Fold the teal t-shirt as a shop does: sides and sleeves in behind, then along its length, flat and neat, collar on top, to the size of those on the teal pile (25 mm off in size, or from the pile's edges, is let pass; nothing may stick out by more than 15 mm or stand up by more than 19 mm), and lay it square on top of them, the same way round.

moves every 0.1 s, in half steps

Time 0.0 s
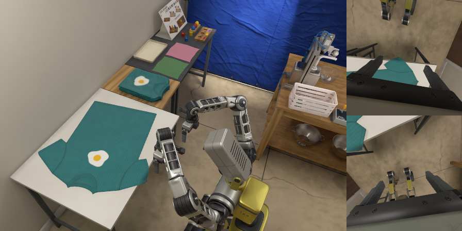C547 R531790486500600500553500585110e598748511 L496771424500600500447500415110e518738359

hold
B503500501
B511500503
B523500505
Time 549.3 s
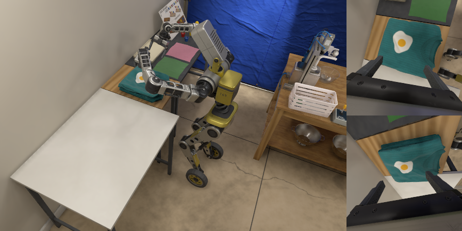C547 R474783680460588474586526456110e567744704 L454783630492589544590525465110e479741537

R501498501 L501500499
R512494493 L511494494
R525488488e524484509 L522488485501500501500e509486481
R536484482502502504500 L533482479502500504500
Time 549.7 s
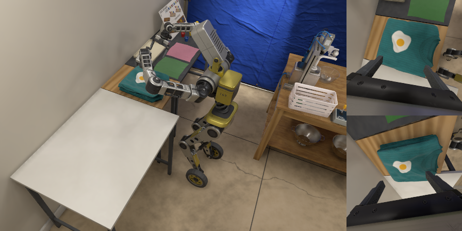C547 R478781678460588474586526455110e569742705 L458782628492589545590526465110e479740535

R543480477 L539480476502500504500
R549478474502500504500 L542478473502500504500
R552476474502500504500 L543476472502498504500
R553476473502500504500 L546474472502498504500
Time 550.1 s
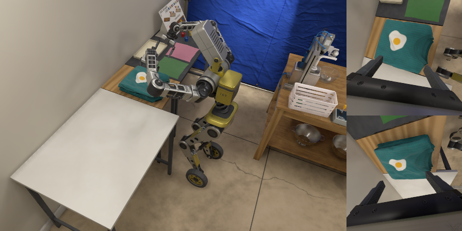C547 R488777673456587476584530455110e579739708 L467777623488588546589530466110e482738527

R553474473502502504500 L549474472502500504500
R549476474 L543478472
R546480477501500501500 L540480475501500501500
R539484482501500501500 L533482479501500501500
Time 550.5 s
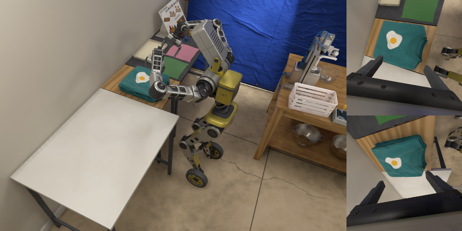C547 R499772668454586477583532455110e587737710 L476772617486587547589532467110e485737521

R531486485500500503500e527488501 L526486484500500503500
R518492490e516490498 L515492490
Re506496500 L506498497
hold
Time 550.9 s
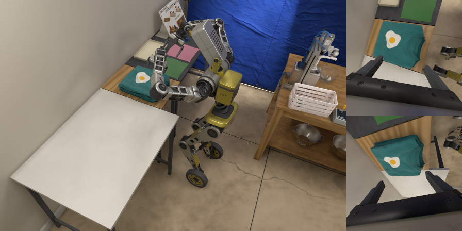C547 R502770666453585477583533454110e591735710 L479770615485587547588533467110e486736518

hold
L500500500
hold
hold
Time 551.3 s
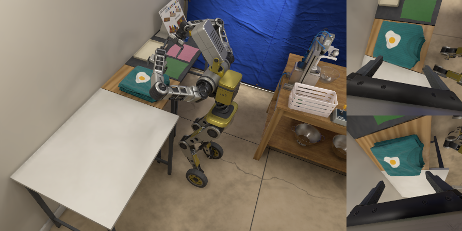C547 R502771666453585477583533455110e591735710 L479771615485587547588533467110e486736519

hold
hold
hold
hold
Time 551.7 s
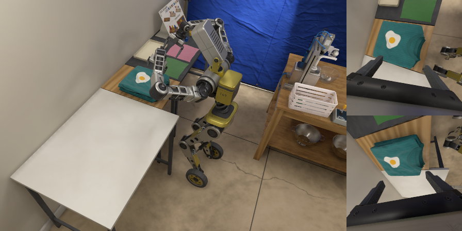C547 R502771666453585477583533455110e591735710 L479771615485587547588533467110e486736519

done
